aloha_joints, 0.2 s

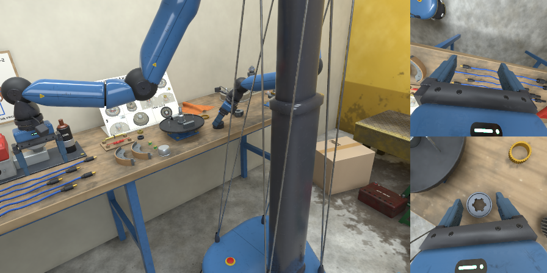R joints -16 -19 97 15 -45 154, 394 -80 37, 47 33 -82, 57 -82 0, 76. L joints 72 27 76 0 -103 -72, 242 703 181, 0 0 -100, 0 100 0, 94. Torso joints 815. Base. Camera -630 731 569, 74 -52 -43, -61 -79 -8
[1.250, 0.466, 1.324, 0.000, -1.790, -1.250, 1.00, -0.287, -0.335, 1.690, 0.261, -0.787, 2.691, 0.81, 0.815, 0.000, 0.000, 0.000]

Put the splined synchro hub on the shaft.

[1.250, 0.465, 1.324, 0.000, -1.790, -1.250, 1.00, -0.288, -0.324, 1.641, 0.271, -0.749, 2.678, 0.81, 0.815, 0.000, 0.000, 0.000]
